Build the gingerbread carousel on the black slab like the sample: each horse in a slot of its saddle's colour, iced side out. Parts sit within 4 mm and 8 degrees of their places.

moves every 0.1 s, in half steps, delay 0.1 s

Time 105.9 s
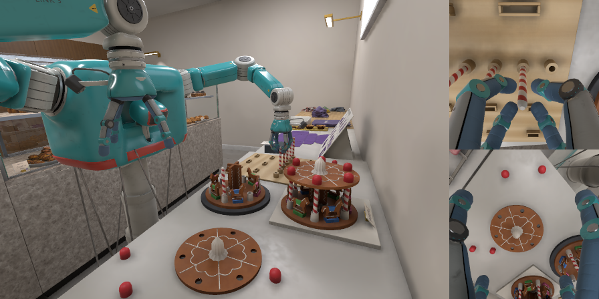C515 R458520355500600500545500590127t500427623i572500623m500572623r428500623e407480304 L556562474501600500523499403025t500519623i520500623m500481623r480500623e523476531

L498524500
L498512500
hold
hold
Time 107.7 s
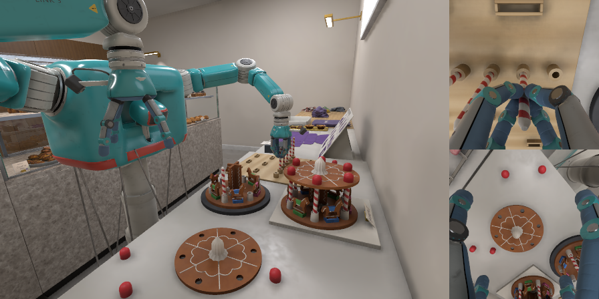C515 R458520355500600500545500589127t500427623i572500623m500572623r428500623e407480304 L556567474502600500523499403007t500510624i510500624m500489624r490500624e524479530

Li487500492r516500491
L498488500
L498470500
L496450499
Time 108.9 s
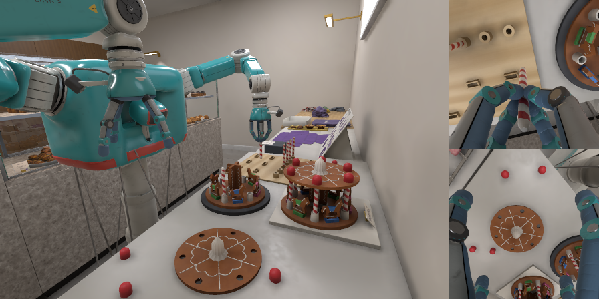C515 R458520355500600500545500589127t500427623i572500623m500572623r428500623e407480304 L531548467502600499496499400004t500508623i509500623m500490623r491500623e520467534

L403482444500540500500m499515491
L407486437500538502500m499515491e520488420
L411488433500538502500m499515491e518484407
L416488427500540500500m499515491
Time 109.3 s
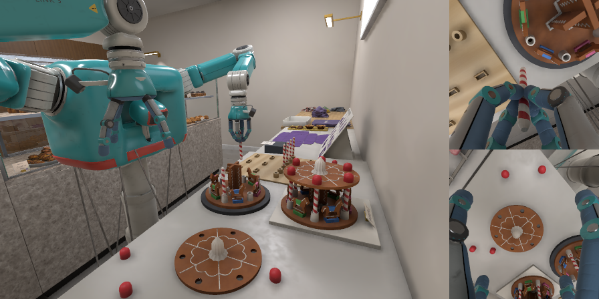C515 R458520355500600500545500589127t500427623i572500623m500572623r428500623e407480304 L510544455501600499467500406004t500508623i509500623m500490623r491500623e523465522

L421488422500540500500m499515491
L426492417498536500500m499515491
L431498414498530500500m499515491
L446508425500520500500m498515492e488506400
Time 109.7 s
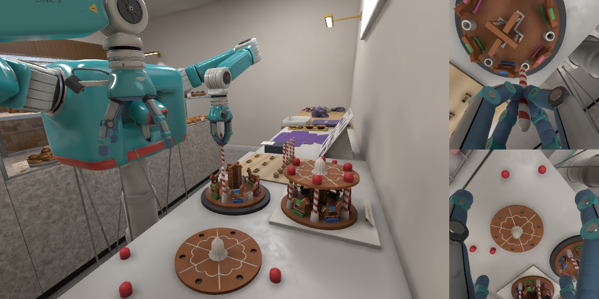C515 R458520355500600500545500589127t500427623i572500623m500572623r428500623e407480304 L493543438501600499442500419004t500508623i509500623m500490623r491500623e525463498

L465520450500510500500m498515492
L483520475m498515492
L493510493m498515491
L498502500m498516491
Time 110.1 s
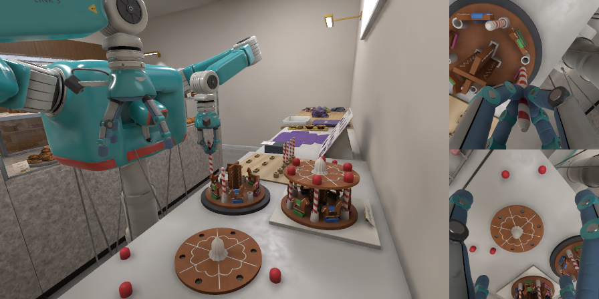C515 R458520355500600500545500589127t500427623i572500623m500572623r428500623e407480304 L485546427501600499434500425004t500508623i509500623m500490623r491500623e523465482

Lm498516491
Lm498515491
Lm498515491
Lm498515491
Lm498515491
L498498502m498515491
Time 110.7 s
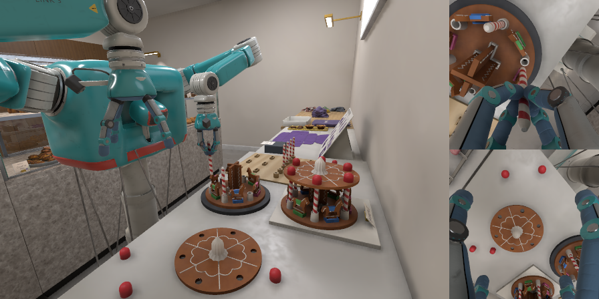C515 R458520355500600500545500589127t500427623i572500623m500572623r428500623e407480304 L485547427501600499434500425004t500508623i509500623m500490623r491500623e523466482

Lm498515492
Lm498515492
Lm498515492
Lt499490495m498516492
L496512503t499490495m498516492
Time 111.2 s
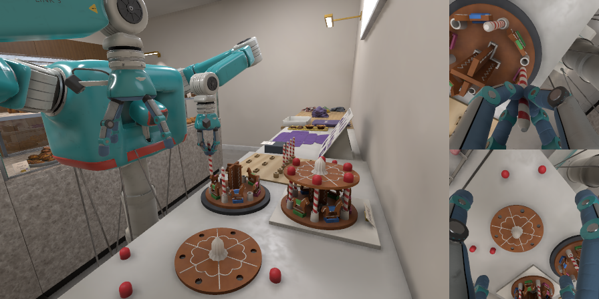C515 R458520355500600500545500589127t500427623i572500623m500572623r428500623e407480304 L485547427501600499434500425004t500508623i509500623m500490624r491500623e523466482

L493528506t499490495m498516491
L495538503m497516491
L496538501t499490494m497516491
L498532500t499490494m497516491
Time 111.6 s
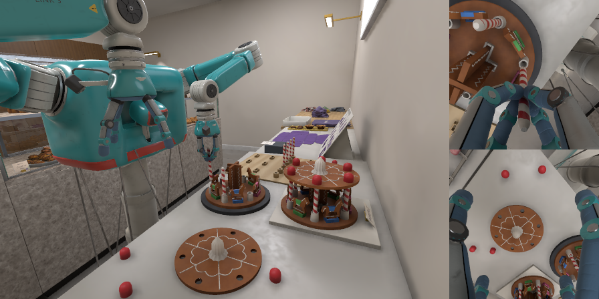C515 R458520355500600500545500589127t500427623i572500623m500572623r428500623e407480304 L484554427501600499434500425004t500508624i509500623m500491624r491500623e524469481

L498522500t499490494m497516491
L498514502m497516491
L498508502t499490495m497516491
L498506500t499490495m497516491r516499491
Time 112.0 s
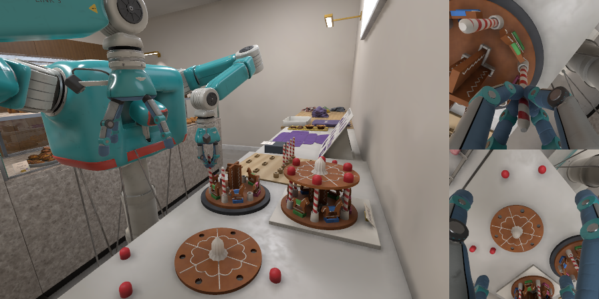C515 R458520355500600500545500589127t500427623i572500623m500572623r428500623e407480304 L484559427501600499434500425004t500508623i509500623m500491624r491500623e524473479

L498508500t499490495i488499493m497516491
Lm497516491
Lt499490494m497516490
Lt499490494m497516490
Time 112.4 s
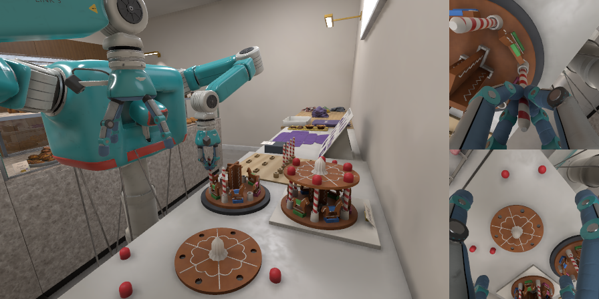C515 R458520355500600500545500589127t500427623i572500623m500572623r428500623e407480304 L484560427501600499434500425004t500509624i510500623m500491624r491500623e524475479

Lt499490494m497516490
Lt499490495m497516491
Lt499490495m497516491
Lt499490494m497516491
